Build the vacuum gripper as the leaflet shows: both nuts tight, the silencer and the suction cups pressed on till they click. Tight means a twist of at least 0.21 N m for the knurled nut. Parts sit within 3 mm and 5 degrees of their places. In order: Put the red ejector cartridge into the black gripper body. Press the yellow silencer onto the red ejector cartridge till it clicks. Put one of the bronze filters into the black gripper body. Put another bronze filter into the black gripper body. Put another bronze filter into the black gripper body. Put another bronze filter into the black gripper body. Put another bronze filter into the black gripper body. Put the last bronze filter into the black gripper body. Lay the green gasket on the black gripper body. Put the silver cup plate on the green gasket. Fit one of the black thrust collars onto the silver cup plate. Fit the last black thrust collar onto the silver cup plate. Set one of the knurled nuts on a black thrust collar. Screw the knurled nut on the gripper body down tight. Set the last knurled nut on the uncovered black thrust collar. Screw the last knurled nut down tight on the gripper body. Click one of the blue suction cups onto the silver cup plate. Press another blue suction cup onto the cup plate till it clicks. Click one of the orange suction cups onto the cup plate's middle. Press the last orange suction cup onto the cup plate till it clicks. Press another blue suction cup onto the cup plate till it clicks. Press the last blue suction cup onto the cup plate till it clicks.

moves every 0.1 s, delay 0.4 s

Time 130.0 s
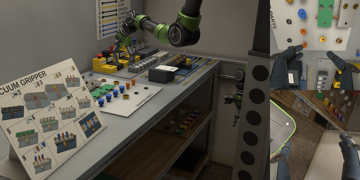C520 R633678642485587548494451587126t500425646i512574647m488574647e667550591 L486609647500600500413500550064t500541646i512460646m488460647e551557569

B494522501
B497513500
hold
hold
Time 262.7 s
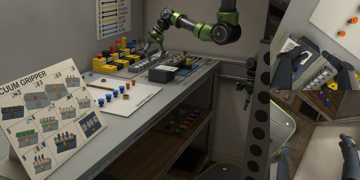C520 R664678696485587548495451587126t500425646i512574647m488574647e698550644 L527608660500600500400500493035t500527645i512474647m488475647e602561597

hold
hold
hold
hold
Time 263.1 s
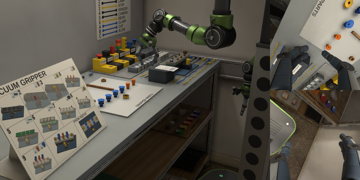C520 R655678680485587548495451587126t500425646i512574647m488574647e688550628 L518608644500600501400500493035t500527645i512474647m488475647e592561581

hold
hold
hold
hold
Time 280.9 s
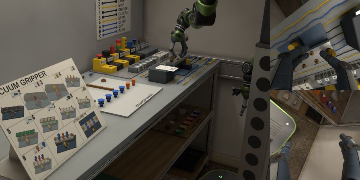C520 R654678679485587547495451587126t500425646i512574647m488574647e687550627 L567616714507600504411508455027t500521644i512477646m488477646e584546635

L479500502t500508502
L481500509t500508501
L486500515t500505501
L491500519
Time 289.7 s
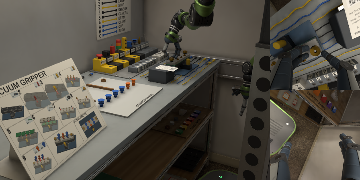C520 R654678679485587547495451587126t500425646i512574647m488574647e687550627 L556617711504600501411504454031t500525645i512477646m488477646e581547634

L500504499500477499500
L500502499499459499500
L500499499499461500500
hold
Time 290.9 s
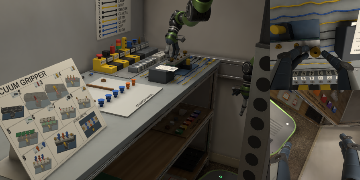C520 R654678678485587548495451587126t500425646i512574647m488574647e687550627 L556618711503600502437503422033t500526645i512476647m488476646e578542641

L501500498500546502500t500501500i500505500m500504500
L501500498500563501500t500501500i500505500m500504500
L500499498500570501500i500505500m500504500
L500499498500571501500i500499500m500504500
L499499498501572501500t500498500i500501500m500501500
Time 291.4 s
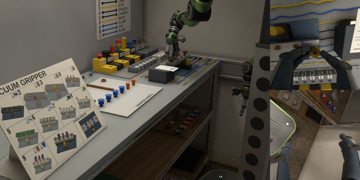C520 R654678679485587547495451587126t500425646i512574647m488574647e687550627 L556618711501600500432501427026t500523646i512480647m488479646e579542640

L499499498501572501500t500493498i500505498m500502499
L499499498501572501500t500489496i500509497m500504498
L499499499501570500500t500489496m500506497
L500499499502566500500t500492497i500506498m500506498
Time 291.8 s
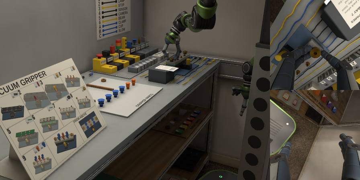C520 R654678678485587547495451587126t500425646i512574647m488574647e687550627 L557619711501600499400501493024t500524646i512483647m488483646e582551627

L500499499502549500500t500497499i500502499m500502499
L500498499502526500500t500501500i500499500m500499500
L500499499501493500500t500503500i500497500m500497500
L500499499501465499500t500504500i500496500m500496500
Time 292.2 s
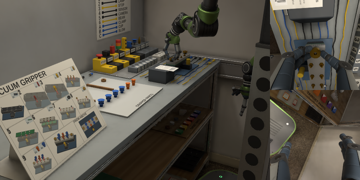C520 R654678679485587547495451587126t500425646i512574647m488574647e687550627 L557619711500600498427501569020t500522645i512485646m488484646e582556614

L500499499501445500500
L500499500501434500500
L500499501500430501500
L500499501500428501500i500496500m500497500
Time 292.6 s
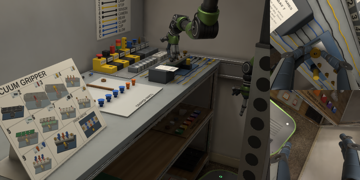C520 R654678678485587548495451587126t500425646i512574647m488574647e687550627 L556619710500600499458500591023t500523645i512483646m488482646e582557610

L500499501500428501500t500498500
L500499500500428501500
L500498499499428501500t500499501m500498501
L500498499499428500500t500501501m500499501
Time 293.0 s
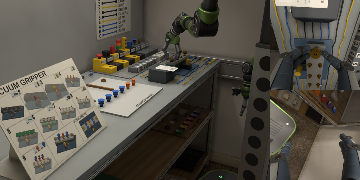C520 R654678678485587548495451587126t500425646i512574647m488574647e687550627 L557619710501600500410501544029t500526645i512480646m488479646e583555617

L499498498498442500500t500496500i500504500m500504500
Lt500495500m500505500
L500499498499500499500t500495500i500504500m500505500
L501499498500533499500t500499500i500504500m500505500
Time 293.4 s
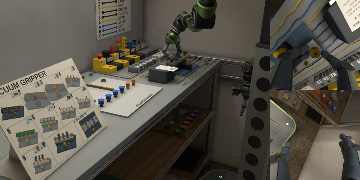C520 R654678679485587547495451587126t500425646i512574647m488574647e687550627 L557619711500600501407501464031t500525645i512477646m488477646e582548632

L502499498500556500500t500501500i500504500m500505500
L501499498500567500500i500499500m500505500
L500499498500571501500t500499500i500501500m500501500
L499499498500572501500t500493498i500502499m500502499
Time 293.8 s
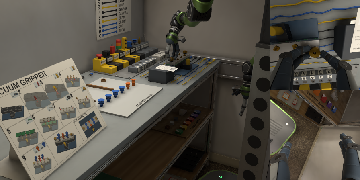C520 R654678679485587547495451587126t500425646i512574647m488574647e687550627 L556619711500600500434500425025t500522646i512480646m488480647e579542641

L500499498500572501500t500489496i500506498m500505497
L500499498501572501500t500487496i500508498m500508497
L500499498501571500500
L500499498502569500500i500506498
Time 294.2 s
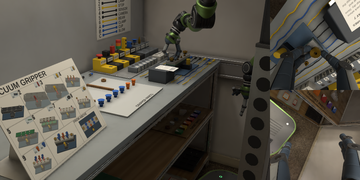C520 R654678678485587547495451587126t500425646i512574647m488574647e687550627 L557619711501600500401501484024t500523646i512481646m488484647e582550629

L499498498502557500500
L499498499502536500500t500489496
L499498499502517500500
hold
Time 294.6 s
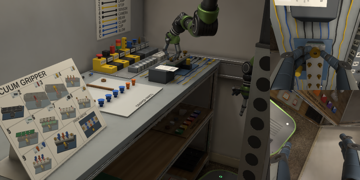C520 R654678679485587547495451587126t500425646i512574647m488574647e687550627 L557619711500600498422501562020t500521645i512484646m488484646e582556615

hold
hold
Lt500492498i500505499m500507498
Lt500497499i500502499m500503499
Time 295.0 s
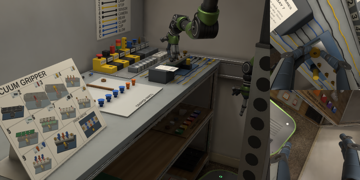C520 R654678679485587547495451587126t500425646i512574647m488574647e687550627 L557619711500600499462500592020t500521645i512483646m488484646e581557611

Lt500501500i500499500m500499500
Lt500502500i500498500m500498500
Lt500503500i500497500m500497500
Lt500504500i500496500m500496500
hold
Lt500501500
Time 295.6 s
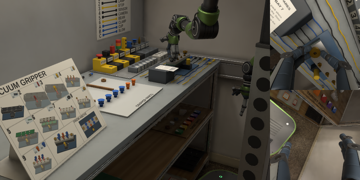C520 R654678678485587547495451587126t500425646i512574647m488574647e687550627 L556619711500600500463500593022t500522645i512482646m488482647e581557610

Li500497500m500497500
hold
L501500499500498500500
L501500498500481500500
L501500498500461500500
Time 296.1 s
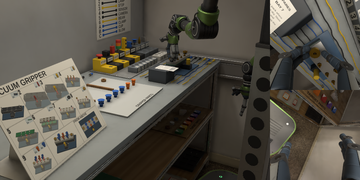C520 R654678678485587547495451587126t500425646i512574647m488574647e687550627 L556618711500600500463500593030t500526645i512479646m488478647e581557610

L501499499500443500500
L500499500500434500500
L500499501500429501500
L500499501500428501500
L500498501500427501500
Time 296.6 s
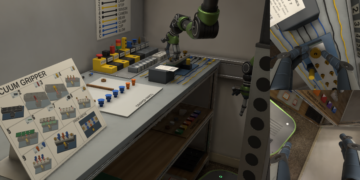C520 R654678678485587548495451587126t500425646i512574647m488574647e687550627 L556619710501600500441501580032t500525645i512476646m488476647e582557611

L499498500500427501500
L499499500499427501500
L500499499499429500500
L500498498498445500500
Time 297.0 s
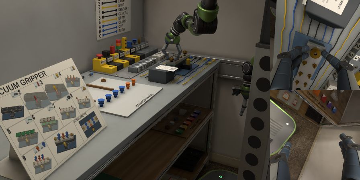C520 R654678679485587548495451587126t500425646i512574647m488574647e687550627 L557619711501600500401501513032t500525645i512476646m488476647e583554621

L500498498499467500500
hold
L500499498
hold
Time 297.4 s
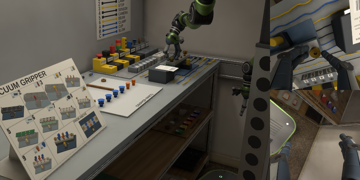C520 R654678679485587547495451587126t500425646i512574647m488574647e687550627 L556619711500600501423501436032t500525645i512476646m488476647e581545636

hold
hold
L501499498
Lt500496500i500503500m500505499
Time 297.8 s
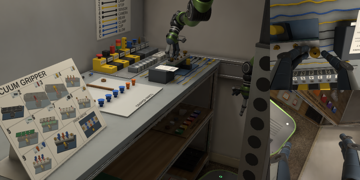C520 R654678679485587547495451587126t500425646i512574647m488574647e687550627 L556619711499600500437500422032t500525645i512476646m488476647e579542641

Lt500495500i500504500m500506499
Lt500495500m500506500
Lt500498500i500504500m500505500
Lt500501500i500504500m500501500
Li500504501m500499500
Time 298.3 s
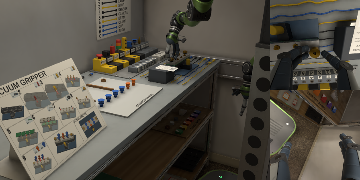C520 R654678679485587547495451587126t500425646i512574647m488574647e687550627 L556618711500600500437500422031t500525645i512476646m488476647e579542641

L500500499500501500500i500504501
L500500498500507500500t500496499i500501499m500503499
L500500498500515500500t500490497i500506498m500508498
L500500498500520500500t500489497i500507497m500509498
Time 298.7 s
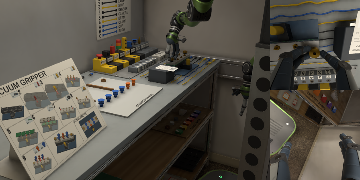C520 R654678679485587547495451587126t500425646i512574647m488574647e687550627 L557618710500600500437500422024t500522646i512480646m488481647e579542641

L500499498500523500500t500491497m500507498
L500499499500523500500t500490497i500508497m500508498
L500499499500523500500t500489496i500510497m500509497
L500499499500523500500t500488495i500510496m500510496
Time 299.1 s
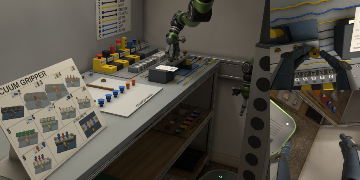C520 R654678679485587547495451587126t500425646i512574647m488574647e687550627 L557619710500600500430500429022t500521645i512482647m488482646e580543640

L500499499500523500500t500489496i500509497m500509497
L500499499500523501500
L500499499501523501500
L500499499501524501500
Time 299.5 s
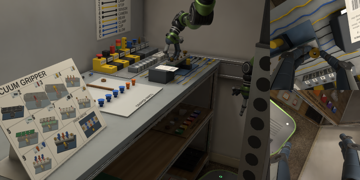C520 R654678679485587547495451587126t500425646i512574647m488574647e687550627 L556619710500600500414500450021t500521645i512483646m488482646e581546636

L500499499501524500500
L500499499500523500500
L500499499500523500500
L501499499500523500500
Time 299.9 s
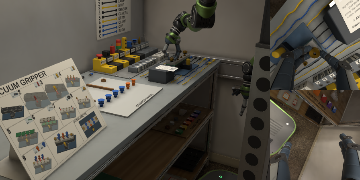C520 R654678679485587547495451587126t500425646i512574647m488574647e687550627 L556619710500600500403500475021t500520645i512483646m488482646e582549631

L501499499500523500500
L501499499501523500500
L501499499501523500500t500488496m500510497
L500499498501523500500t500486495i500511496m500511496
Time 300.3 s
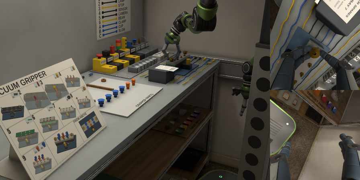C520 R654678678485587547495451587126t500425646i512574647m488574647e687550627 L556619711500600500400500502021t500520645i512483646m488482646e583551626

L500499499500523500500t500484494i500512495m500512495
L501499499500523500500m500513495
L501499499500523501500
L501498499501523501500t500486495i500510496m500510496
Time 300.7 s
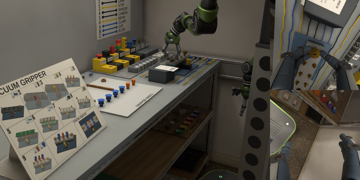C520 R654678679485587547495451587126t500425646i512574647m488574647e687550627 L556619711500600500403500525021t500521645i512483646m488483646e583554621

L501498499501524500500t500488496i500508497m500509497
L500498499501524500500t500486495i500510497m500510496
L500499499500523500500t500484494i500511496m500512496
L501499499500523500500t500486495i500510496m500510496
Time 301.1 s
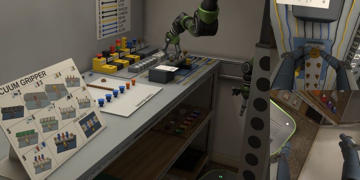C520 R654678679485587547495451587126t500425646i512574647m488574647e687550627 L556619711500600500415500552020t500521645i512483646m488483646e583555617

L501499499500523500500t500488496i500509497m500509497
L501498499500523500500
L500498499501522500500
L500498499501516500500t500486495i500510496m500510496
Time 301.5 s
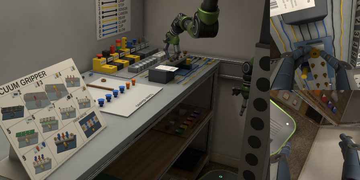C520 R654678679485587547495451587126t500425646i512574647m488574647e687550627 L556619711500600500430500571020t500521645i512483646m488483646e582557613

Lt500484494i500512496m500512496
hold
hold
hold
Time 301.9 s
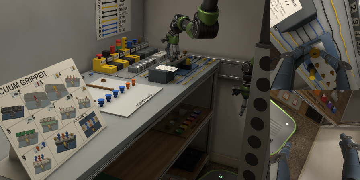C520 R654678679485587547495451587126t500425646i512574647m488574647e687550627 L556619711500600500453500588020t500520645i512483646m488483646e582557611

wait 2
Lt500492497i500506498m500506498
Lt500499500i500501500m500501500
Lt500502500i500499500m500499500
Lt500503500i500497500m500497500
Lt500504500i500496500m500496500
hold
Lt500501500i500498500
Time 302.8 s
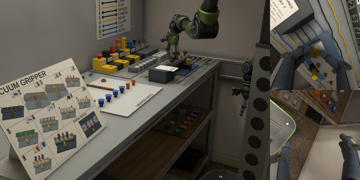C520 R654678679485587547495451587126t500425646i512574647m488574647e687550627 L556619711500600500457500590021t500521645i512482647m488483646e582557610

L501500499i500497500m500497500
Lm500497500
Lt500501500
L501500498500489500500
L501500498499468499500
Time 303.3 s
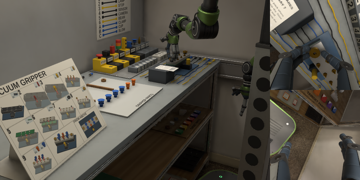C520 R654678678485587547495451587126t500425646i512574647m488574647e687550627 L556618711500600500457499590029t500525645i512478647m488479647e581557610

L500500499499449500500
L500499500500437500500
L500499501500432501500
L500498501501430501500
